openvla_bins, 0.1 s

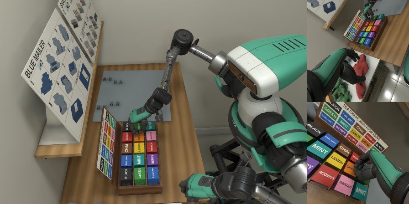R -66 134 1189, 1 73 68, -100 4 -3, 0, tips 16 41 122, 23 56 124, 6 57 123, -10 40 63, -21 39 57. L 143 298 831, 1 74 68, 85 35 -39, 60, tips 15 -9 125, 24 -84 126, 6 -84 125, -10 -40 66, -21 -39 59. Base. Camera 1026, -1 -74 -68

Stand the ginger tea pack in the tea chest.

128 128 128 128 128 128 35 128 128 128 128 128 128 128 128 128 128 128 128 128 128 128 128 128 128 128 128 128 159 128 128 128 128 128 128 128 128 128 128 128 128 128 128 128 128 128 128
